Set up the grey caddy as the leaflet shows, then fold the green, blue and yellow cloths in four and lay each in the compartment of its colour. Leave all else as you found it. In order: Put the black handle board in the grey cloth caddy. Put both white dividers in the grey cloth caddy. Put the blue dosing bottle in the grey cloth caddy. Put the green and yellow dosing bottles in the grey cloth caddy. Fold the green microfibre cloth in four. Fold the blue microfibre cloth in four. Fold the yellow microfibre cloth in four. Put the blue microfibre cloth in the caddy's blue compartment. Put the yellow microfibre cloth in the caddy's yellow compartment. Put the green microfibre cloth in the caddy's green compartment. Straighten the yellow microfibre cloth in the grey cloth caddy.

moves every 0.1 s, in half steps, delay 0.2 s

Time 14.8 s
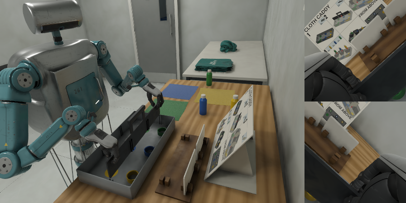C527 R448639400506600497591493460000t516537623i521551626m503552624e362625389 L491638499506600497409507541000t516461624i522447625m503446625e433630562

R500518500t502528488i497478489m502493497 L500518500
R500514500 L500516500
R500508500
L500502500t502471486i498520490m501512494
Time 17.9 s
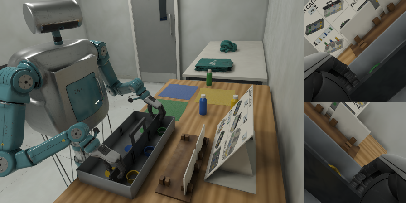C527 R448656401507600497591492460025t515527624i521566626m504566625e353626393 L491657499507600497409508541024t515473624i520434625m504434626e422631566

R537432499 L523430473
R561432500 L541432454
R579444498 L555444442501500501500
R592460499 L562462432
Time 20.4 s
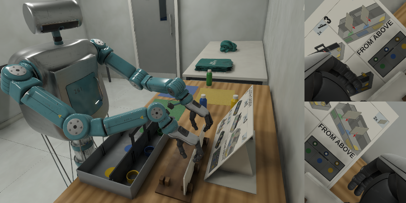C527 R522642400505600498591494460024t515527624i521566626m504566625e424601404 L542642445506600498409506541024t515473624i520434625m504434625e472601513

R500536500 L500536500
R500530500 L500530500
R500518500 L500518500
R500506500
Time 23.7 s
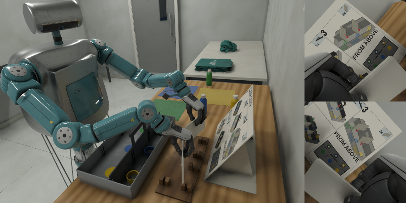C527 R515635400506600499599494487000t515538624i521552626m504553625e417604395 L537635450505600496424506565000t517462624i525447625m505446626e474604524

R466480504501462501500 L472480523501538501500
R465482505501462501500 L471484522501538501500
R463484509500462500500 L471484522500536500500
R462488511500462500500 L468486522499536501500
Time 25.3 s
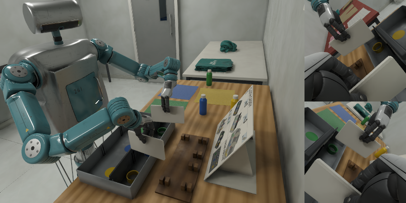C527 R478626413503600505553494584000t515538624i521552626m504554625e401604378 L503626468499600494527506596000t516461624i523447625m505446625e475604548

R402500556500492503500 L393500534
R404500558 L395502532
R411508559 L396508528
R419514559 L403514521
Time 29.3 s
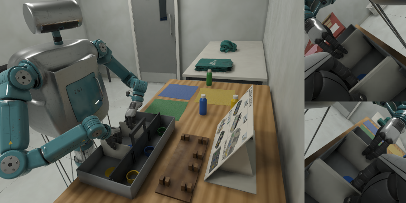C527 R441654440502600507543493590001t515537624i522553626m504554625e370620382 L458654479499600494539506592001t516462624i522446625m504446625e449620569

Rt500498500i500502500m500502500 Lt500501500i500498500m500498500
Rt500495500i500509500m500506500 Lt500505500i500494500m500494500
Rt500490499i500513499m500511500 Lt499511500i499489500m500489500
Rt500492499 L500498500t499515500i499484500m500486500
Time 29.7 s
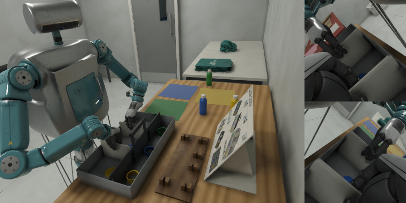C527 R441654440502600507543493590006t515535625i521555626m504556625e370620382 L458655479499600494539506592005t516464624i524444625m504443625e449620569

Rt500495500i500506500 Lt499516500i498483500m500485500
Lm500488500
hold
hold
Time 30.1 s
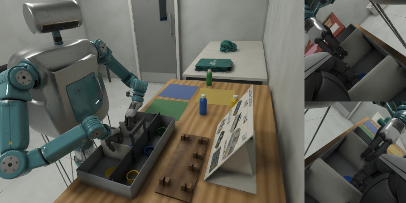C527 R441654440502600507543493590025t515527624i521567625m504566625e370620382 L458655479499600494539506592031t515476624i523431625m504431625e449620569

hold
Ri500499500 L500496500
R500498500 L500476500
R500496500 L504452504500498500500
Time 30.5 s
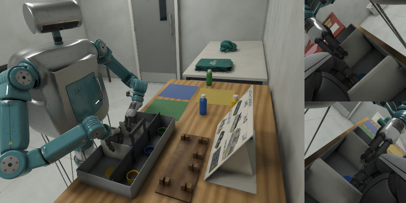C527 R441654440502600507543493590027t515526624i521568626m504567625e370620382 L458655479499600494539506592048t515484624i521422625m504421625e449620569

R500496500 L522440524500488500500
R500494500 L542442546501476501500
R500492500 L557456565501468501500
R500492500 L565470573501466501500
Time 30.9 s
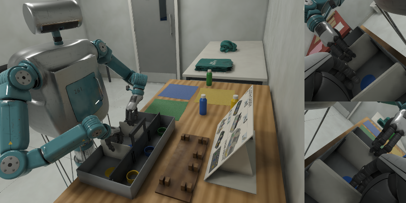C527 R441654440502600507543493590027t515526624i521567626m504567625e370620382 L461645482499600494533506594048t515485624i521422625m504421625e452618571

R500492500 L567476575500464500500
R500490500 L568478573500462500500e477456561
R500490500 L570480572501462501500
R500490500 L574482567501462501500
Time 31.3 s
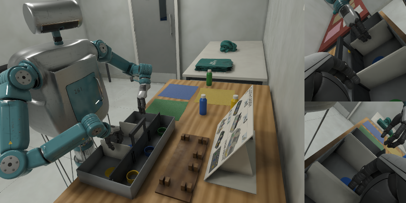C527 R441652440502600507543493590027t515526624i521567626m504567625e371619382 L475638497500600494508506600048t515485624i521422625m504421625e451608585

R500488500 L578484560500464500500
R500488500 L582488553500464500500
R500488500 L587492545503462500500
R500488500 L594494537503462500500
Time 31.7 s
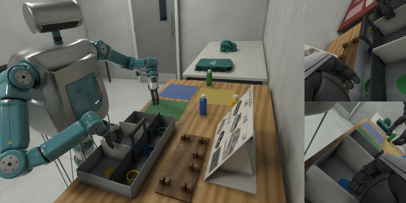C527 R441649440502600507543493590027t515526624i521567626m504567625e371619381 L491634511501600494480506598048t515485624i521422625m504421625e447599595

R501488499 L598498530503462500500
R501490499 L600502526500462500500
R500490500 L601502522500462500500
R500492500 L601502522501464499500
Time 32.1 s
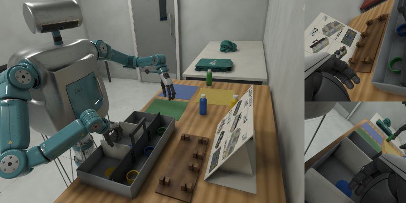C527 R441647440502600507543493590027t515526624i521567626m504567625e372618381 L512633519501600496453504588048t515485624i521422625m504421625e451598593

R500492500 L601502522501464499500
R500492500 L601502522501462499500
R500494500 L601502522503462500500
R500496500 L601502522503462500500
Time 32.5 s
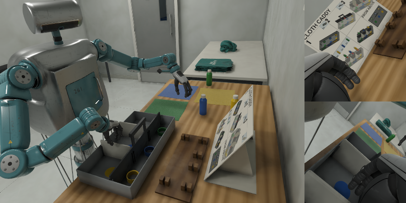C527 R441645440502600507543493590027t515526624i521567626m504567625e373618380 L534633524502600496431504572048t515485624i521422625m504421625e458600585

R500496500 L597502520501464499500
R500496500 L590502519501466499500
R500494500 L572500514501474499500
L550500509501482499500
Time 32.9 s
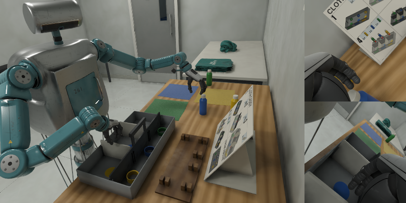C527 R441644440501600507543493590027t515526624i521567626m504567625e373617380 L555634529502600497414503551048t515485624i521422625m504421625e468600574

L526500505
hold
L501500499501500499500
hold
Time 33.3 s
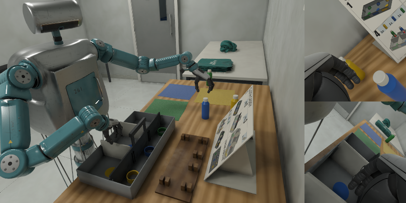C527 R441643440502600507543493590027t515526624i521567626m504567625e374617380 L564634531502600498409503541048t515485624i521422625m504421625e474597566

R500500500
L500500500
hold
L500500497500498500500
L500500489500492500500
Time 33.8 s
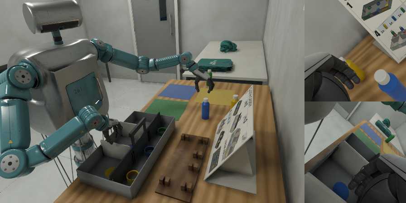C527 R441643440502600507543493590027t515526624i521567626m504567625e374617380 L564634531502600498409503541048t515485624i521422625m504421625e474597566

L502500477500484500500
L502500466501478499500
L503498459501474499500
L502498458500472500500
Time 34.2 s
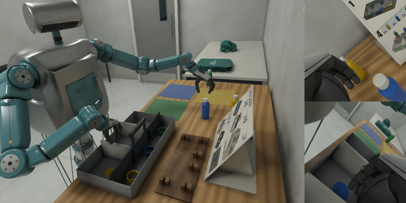C527 R441643440502600507543493590027t515526624i521567626m504567625e374617380 L564634528503600499406503533048t515485624i521422625m504421625e474598564

L502498463500476500500
L501498473501482499500
L501498482501488499500
L501500493500494500500
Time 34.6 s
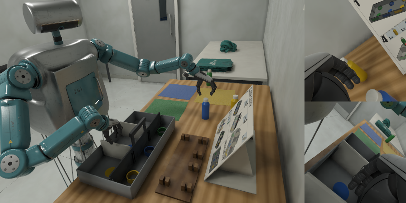C527 R441643440502600507543493590027t515526624i521567626m504567625e374617380 L565633519503600500401503515048t515485624i521422625m504421625e476599558

hold
hold
L500520500
L497540500500502500500
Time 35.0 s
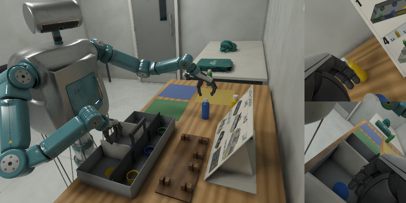C527 R441643440502600507543493590027t515526624i521567626m504567625e374617380 L565633518503600500401503511048t515485624i521422625m504421625e476600555

L497548500
L500538500
L500524500
hold
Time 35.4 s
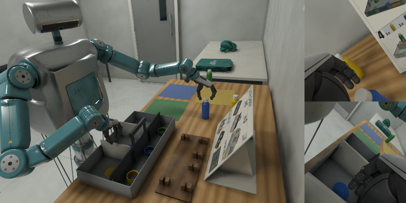C527 R441643440502600507543493590027t515526624i521567626m504567625e374617380 L564641518503600500401503512048t515485624i521422625m504421625e475602555

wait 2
Lt500494500i500505500m500505500
Lt500488500i500511500m500511500
Lt500488500i500512500m500512500
Lt500489500i500512500m500512500
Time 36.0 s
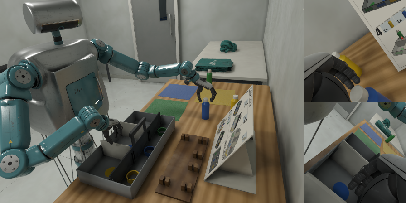C527 R441643440502600507543493590027t515526624i521567626m504567625e374617380 L564643518503600500401503512048t515484624i521422625m504422625e474603555

Lt500497500i500502500m501501500
Lt501489497i499506498m501501499
Lt503477492i499513495m501504497
Lt503472489i499518493m500508497
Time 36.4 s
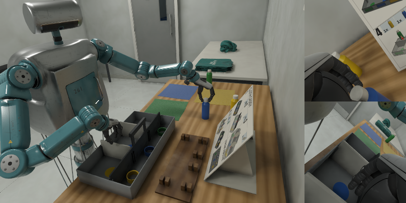C527 R441643440502600507543493590027t515526624i521567626m504567625e374617380 L564643518503600500401503512023t515473625i521434626m504435625e474603555

Lt503475490i499519493
Lt503473489i499522492m500510497
hold
hold
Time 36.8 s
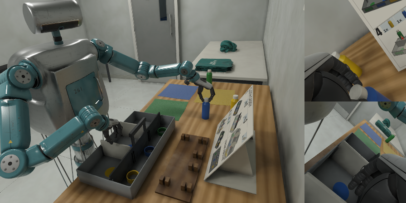C527 R441643440502600507543493590027t515526624i521567626m504567625e374617380 L564643518503600500401503512020t515469624i521434625m504435624e474603555

L499474499t502479493i499517495m500506498
L493450493500504500500t502481493i499515495
L471444475500516500500t502480493i499516495
L445456456500528500500
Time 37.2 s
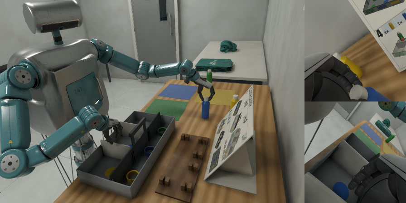C527 R441643440501600507543493590027t515526624i521567626m504567625e374617380 L564639518503600500401503512020t515470624i521434625m504436625e475602555

L431468442499536501500t502477492i500518494m501507498
L428476440499538501500t503474490i499520493m501508497
L428480440501538501500t503473490
L428482440501538501500
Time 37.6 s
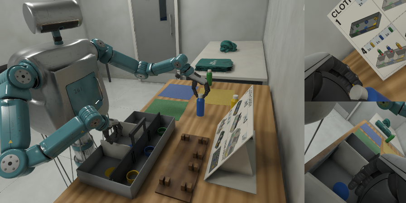C527 R441643440501600507543493590027t515526624i521567626m504567625e374617380 L553631508503600499406504533020t515470624i522435625m504436625e473603559

L429480438499538501500
L428482440499538501500t503474490i500520493
L428482440499538501500
L428482440500538500500
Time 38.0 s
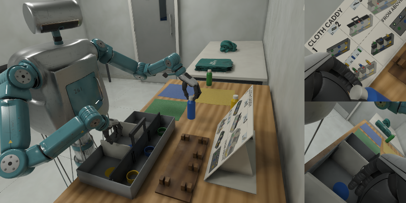C527 R441643440501600507543493590027t515526624i521567626m504567625e374617380 L537627495503600498418504558020t515470624i520435625m504436625e471605560

L431482439500538500500
L431482439500538503500
L428482440500538503500
L428484440500538500500
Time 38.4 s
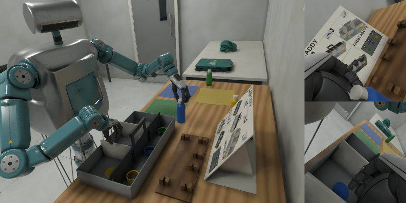C527 R441643440501600507543493590027t515526624i521567626m504567625e374617380 L522623482503600498438503578019t515470624i522435625m504436625e471606558

L431484439500538500500
L431486439499538501500
L428486440499536501500
L428486440500536500500
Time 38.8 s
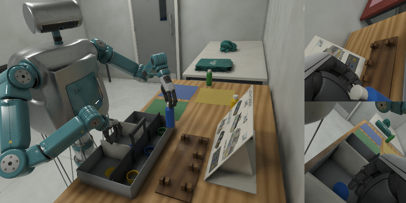C527 R441643440501600507543493590027t515526624i521567626m504567625e374617380 L506620469502600498462503593019t515470624i522435625m504436625e473606552

L428486440500538500500t502475490i499519493
L429488441500538500500
L432498441499536501500
L438512446499532501500
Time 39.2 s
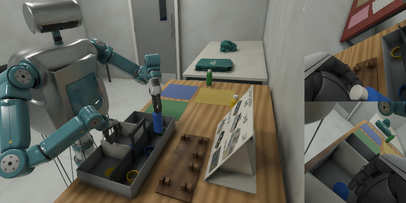C527 R441643440501600507543493590027t515526624i521567626m504567625e374617380 L491617456501600497489503599019t515470624i522435625m504436625e474606542

L458544466500522500500
L481568485500510500500
L496568496t503474490
L500550500
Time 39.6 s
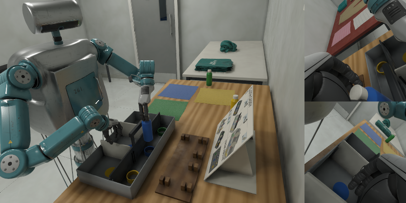C527 R441643440502600507543493590027t515526624i521567626m504567625e374617380 L480623446500600497509503600019t515470624i522435625m504436625e473607534

L500526500500500500500
hold
L500500500
hold
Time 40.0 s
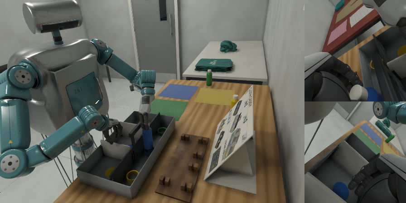C527 R441643440502600507543493590027t515526624i521567626m504567625e374617380 L480632446500600497510503599019t515470624i522435625m504436625e469611535

L500500500
L500510503497500500500
L502522504494500500500
L500530503494500500500
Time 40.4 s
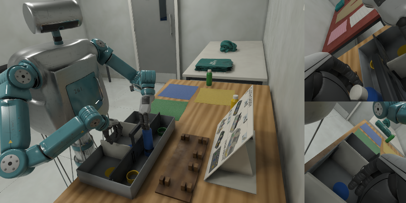C527 R441643440502600507543493590027t515526624i521567626m504567625e374617380 L480633446500600497510503599019t515470624i522435625m504436625e469612535

L500532500t504475491
L500530500
L500524500
hold
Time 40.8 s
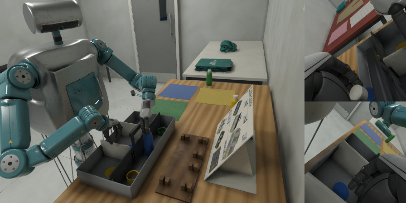C527 R441643440502600507543493590027t515526624i521567626m504567625e374617380 L480639446500600494510506599019t515470624i522435625m504436625e467614538

L500504500
L500500500
hold
R500498497500502500500t501498500i500503500m500503501 Lt503481494i498515495m500506498
R497488480500508500500t501492500i500508500m500509501 Lt501493498i499505498m500502499
R498478459500516500500t500490500i500511500m500511500 Lt500501500i500499500m500499500
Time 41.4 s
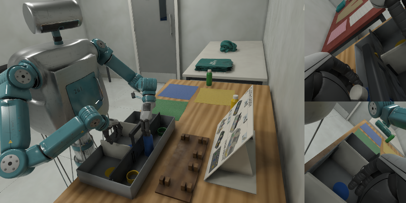C527 R441643440502600507543493590027t515526624i521567626m504567625e374617380 L480642446500600494510506599019t515470624i522435625m504436625e466615538

R503468439499526501500 Lt500501500i501499500
R512460429499534501500t500496500 L500496500t500501500i501499500m500498500
R528454430499536501500 L500480500t500502500i500498500m500498500
R545454435499536501500 L504462501500498500500t500506500i500495500m500494500
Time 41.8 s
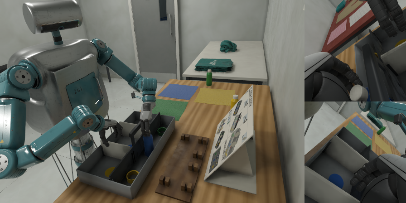C527 R441638430502600506556494583047t515516624i521578626m504578625e370614376 L480641446500600494510506599024t515472624i522433625m504435625e466615538

R558456439499536501500 L522452512500490500500t500511500i499489500m500489500
R565456443497536503500e545492499 L542452523501482501500t500510500i499491500m500490500
R569454445496538502500e552490500 L556472531501476501500t500507500
R569454445497538500500e554486499 L566496535503470500500
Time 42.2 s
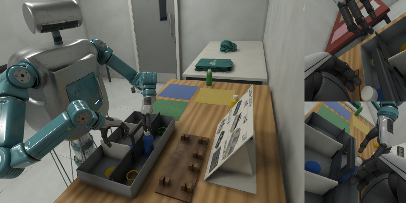C527 R451628416502600505576495565048t515515624i521579626m504579625e372609371 L483633448500600494505506600040t515480624i522425625m504426625e468613538

R568456443497536500500 L570514536503468500500
R568456443497536500500 L570520536503468500500
R567456447497534500500 L566520535503470500500
R561460453499532501500 L560520532503474500500
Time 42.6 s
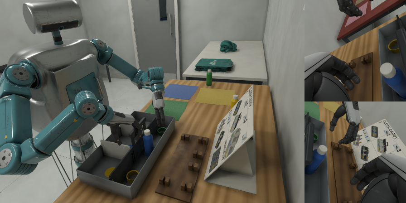C527 R466618404502600502591497542048t515515624i521579626m504579625e383606371 L497633455501600496483504599048t515485624i521422625m504422625e470611543

R547470462499526501500 L546516524503480500500
R532480472497518500500 L529510516501486501500
R517488485499510499500 L514506508
hold
